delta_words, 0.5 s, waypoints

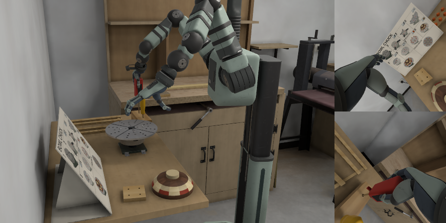R -170 416 1716, 2 100 2, -35 -1 94, 36, tips 10 14 104, 17 63 105, 4 64 104, -10 65 102. L -61 335 981, 0 100 0, 97 0 24, 81, tips 13 31 88, 18 -110 90, 4 -111 90, -11 -111 88. Base. Camera 654, 0 32 95, 100 -1 0

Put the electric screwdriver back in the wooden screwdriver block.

R down 45 away 1 tipnear 1 tipright 1 close 15t505529491i500484497m500493498r501495500 L left 3 away 3 tipaway 0t500500500i500500500m500501500r500500500
